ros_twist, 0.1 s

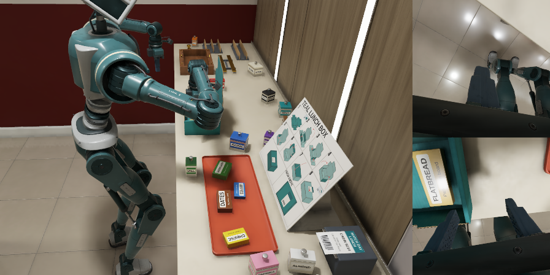R 352 -143 950, 0 -1 -100, -22 -98 1, 70. L 321 332 970, 1 0 -100, 0 -100 0, 0. Base. Camera -124 -1308 1678, 34 76 -56, 92 -40 2

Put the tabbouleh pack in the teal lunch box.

right_twist: {linear: {x: -0.054, y: -0.280, z: 0.014}, angular: {x: -0.02, y: 0.00, z: 0.87}}
right_gripper: {position: 0.073}
left_twist: {linear: {x: 0.000, y: 0.000, z: 0.000}, angular: {x: 0.00, y: 0.00, z: 0.00}}
left_gripper: {position: 0.000}
cmd_vel: {linear: {x: 0.000, y: 0.000}, angular: {z: 0.00}}
